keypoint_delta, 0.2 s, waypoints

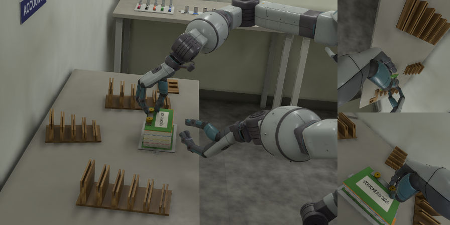R 2 811 1768, 1 100 -1, -98 0 -19, 16, tips 21 37 154, 34 75 155, 9 71 155. L 124 757 1503, -77 -12 63, 19 -98 4, 22, tips 21 -37 153, 30 -80 155, 6 -79 155. Base. Camera 907, 4 42 91, 100 -8 0

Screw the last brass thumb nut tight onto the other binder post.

R501500500484500494515500507t503526491i498485496m499491494 L500500500t500500500i500500500 B500500500
